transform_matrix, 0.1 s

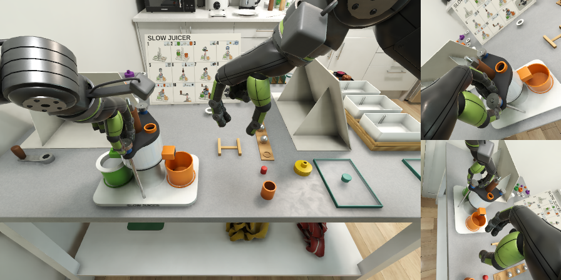R 386 -44 1128, 0 -1 -100, 57 82 -1, 35, tips 15 22 125, 24 72 126, 7 72 125, -10 40 66, -22 39 60. L 431 184 1041, -1 0 -100, -100 -10 0, 23, tips 15 -28 124, 24 -66 125, 6 -65 125, -10 -42 58, -22 -41 52. Base. Head 0 41. Camera 106 2 1336, 75 0 -66, 0 -100 0
right matrix: -0.822 0.570 0.001 0.386 0.570 0.822 -0.008 -0.044 -0.005 -0.006 -1.000 1.128; gripper: 0.035; thumb: 0.015 0.022 0.125; index: 0.024 0.072 0.126; middle: 0.007 0.072 0.125; ring: -0.010 0.040 0.066; little: -0.022 0.039 0.060
left matrix: 0.099 -0.995 -0.005 0.431 -0.995 -0.099 0.005 0.184 -0.006 0.005 -1.000 1.041; gripper: 0.023; thumb: 0.015 -0.028 0.124; index: 0.024 -0.066 0.125; middle: 0.006 -0.065 0.125; ring: -0.010 -0.042 0.058; little: -0.022 -0.041 0.052
base: 0.000 0.000 0.000
head: 0.000 0.722

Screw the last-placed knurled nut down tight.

right matrix: -0.822 0.570 0.001 0.386 0.570 0.822 -0.008 -0.044 -0.006 -0.006 -1.000 1.128; middle: 0.007 0.071 0.125; ring: -0.010 0.041 0.066; little: -0.021 0.040 0.059
left matrix: -0.316 -0.949 -0.006 0.430 -0.949 0.316 0.005 0.184 -0.003 0.007 -1.000 1.040; gripper: 0.008; thumb: 0.015 -0.034 0.123; index: 0.024 -0.063 0.124; middle: 0.006 -0.062 0.124; little: -0.021 -0.041 0.053
head: -0.002 0.723
